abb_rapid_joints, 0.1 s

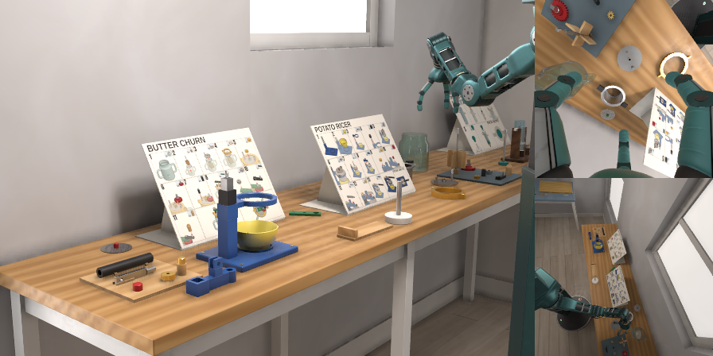R joints -27 52 81 -34 -105 -141, 596 191 284, 0 0 -100, -87 50 0, 133, tips 0 -75 152, 65 37 153, -65 37 153. Torso joints 768. Base. Camera -1963 798 567, 98 1 -21, 1 -100 0
MoveAbsJ [-26.6,52.4,81.0,-33.7,-105.3,-140.9], vmax, fine, tool0;
g_MoveTo 132.8;
Set_thumb [0.0,-75.1,152.4];
Set_index [64.5,37.3,152.7];
Set_middle [-64.5,37.3,152.7];
Set_torso [767.5];
Set_base [0.0,0.0,0.0];

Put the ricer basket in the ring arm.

MoveAbsJ [-26.6,52.2,81.6,-33.8,-105.6,-141.1], vmax, fine, tool0;
g_MoveTo 133.2;
Set_index [64.6,37.8,152.6];
Set_middle [-64.6,37.8,152.6];
Set_base [35.6,1.2,4.1];
